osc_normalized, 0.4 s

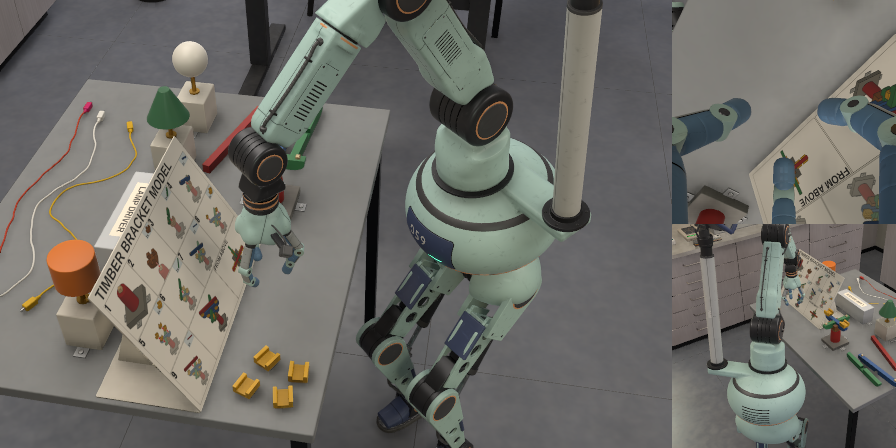R 437 2 115, 1 0 -100, 81 -58 1, 56, tips 0 -36 147, 31 18 146, -31 18 146. Base. Camera 955 967 1225, -42 -60 -68, -82 58 -1

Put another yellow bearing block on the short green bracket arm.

[0.226, 0.382, -0.178, -0.006, -0.001, 0.792, 0.21, 0.000, 0.000, 0.000, 0.000, 0.000, 0.000, 0.000, 0.000, 0.000, 0.000, 0.000, 0.000]
